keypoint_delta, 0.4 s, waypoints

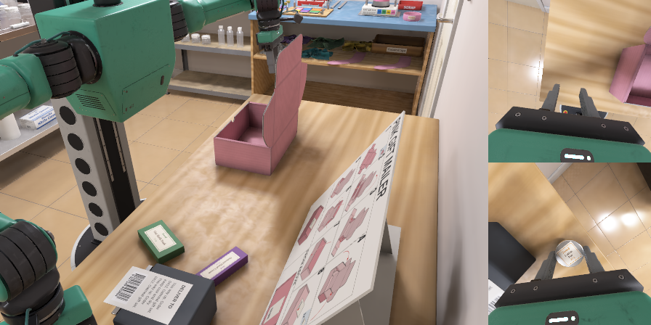R -261 541 301, 8 99 -11, -79 0 -62, 54. L 88 423 1240, 13 99 -5, -38 0 -93, 40. Base. Camera 567, -1 54 84, 100 3 0

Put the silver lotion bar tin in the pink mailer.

R505409515498500496505500502 L500500501500500499500500499 B500500500
